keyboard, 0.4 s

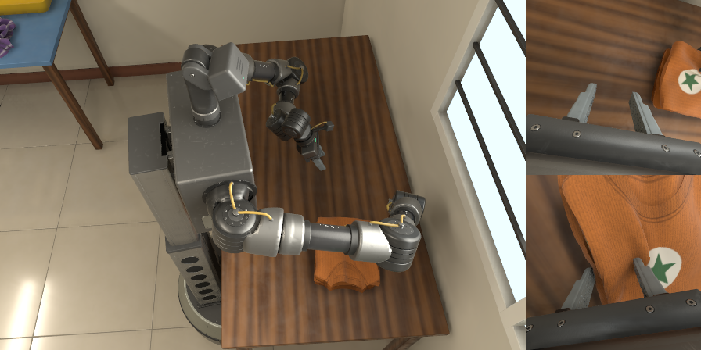R 296 1365 555, -30 96 -2, -96 -29 3, 58. L 150 1241 832, 44 89 -8, -4 -7 -100, 50. Base. Camera 1427, -4 85 53, 100 4 0

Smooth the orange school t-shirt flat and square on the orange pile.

R> a8 r2 w1 l4
